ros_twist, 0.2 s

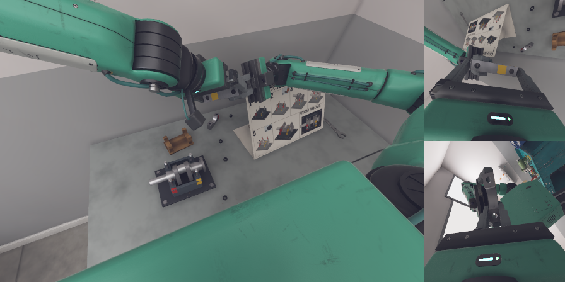R 432 -211 408, -33 93 16, -59 -6 -81, 22. L 440 -181 404, 28 -64 -71, 52 72 -45, 110. Base. Head -22 54. Camera 123 -30 685, 54 -22 -81, -37 -93 0

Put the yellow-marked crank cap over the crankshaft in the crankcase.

right_twist: {linear: {x: 0.000, y: 0.000, z: 0.000}, angular: {x: 0.00, y: 0.00, z: 0.00}}
right_gripper: {position: 0.000}
left_twist: {linear: {x: 0.001, y: -0.002, z: -0.005}, angular: {x: 0.00, y: 0.00, z: 0.00}}
left_gripper: {position: 0.070}
cmd_vel: {linear: {x: 0.000, y: 0.000}, angular: {z: 0.00}}
head: {pan: 0.00, tilt: 0.00}
